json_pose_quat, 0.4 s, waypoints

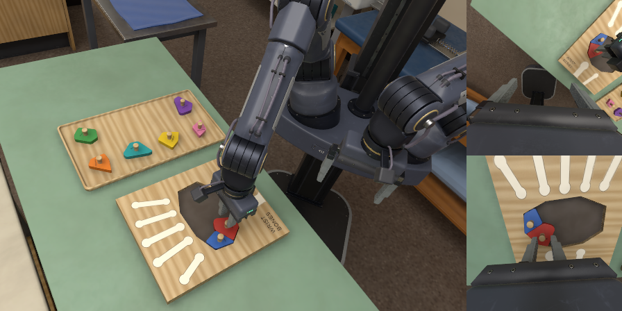R 516 -252 67, 0 0 -100, -59 -81 0, 26. L 445 -37 240, 0 0 -100, 0 -100 0, 110. Base. Camera 946 -198 787, -64 -11 -76, -35 93 16
{"right": {"position": [0.516, -0.252, 0.067], "rotation": [0.001, -0.952, 0.308, 0.002], "gripper": 0.026}, "left": {"position": [0.445, -0.037, 0.240], "rotation": [0.001, -1.000, 0.000, 0.001], "gripper": 0.110}, "base": [0.000, 0.000, 0.000]}

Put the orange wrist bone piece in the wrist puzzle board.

{"right": {"position": [0.507, -0.349, 0.083], "rotation": [0.000, -0.994, 0.113, 0.003]}}
